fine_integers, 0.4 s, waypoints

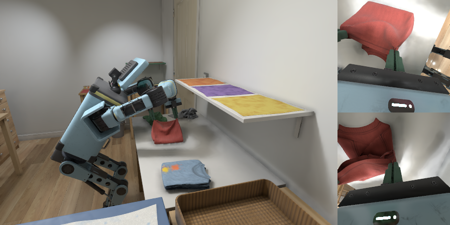R 546 -109 135, 17 -23 -96, 98 -1 18, 3. L 388 -92 131, 26 -23 -94, -96 -1 -26, 2. Base. Camera 211 -1318 598, 22 92 -33, 97 -23 -1
54554,-10927,13490,20546,19853,-547,250,38811,-9229,13102,-21435,21997,-5487,228,0,0,0

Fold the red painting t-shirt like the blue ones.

55136,-7772,9749,20529,19857,-603,465,39075,-6008,9359,-21463,22023,-5488,0,8,59,-1
